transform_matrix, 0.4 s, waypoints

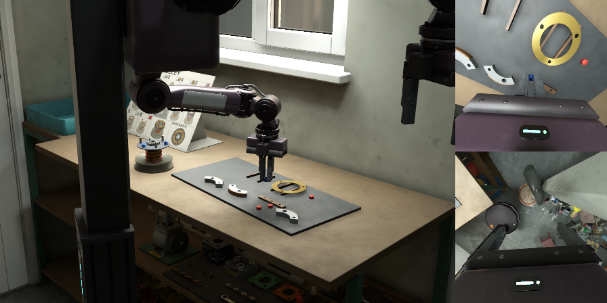R 344 -495 1227, 0 0 -100, 0 -100 0, 110. L 393 261 866, 0 0 -100, 72 -69 0, 11. Base. Camera -236 -1201 1466, 31 90 -31, 94 -33 0
right matrix: 1.000 0.000 -0.003 0.344 0.000 -1.000 0.001 -0.495 -0.003 -0.001 -1.000 1.227; gripper: 0.110
left matrix: 0.690 0.724 0.002 0.393 0.724 -0.690 0.005 0.261 0.005 -0.002 -1.000 0.866; gripper: 0.011
base: 0.000 0.000 0.000

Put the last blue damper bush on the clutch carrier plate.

right matrix: 1.000 0.000 -0.001 0.343 0.000 -1.000 0.000 -0.495 -0.001 0.000 -1.000 1.227
left matrix: 0.493 0.868 -0.058 0.353 0.869 -0.489 0.072 0.393 0.034 -0.086 -0.996 0.923; gripper: 0.000
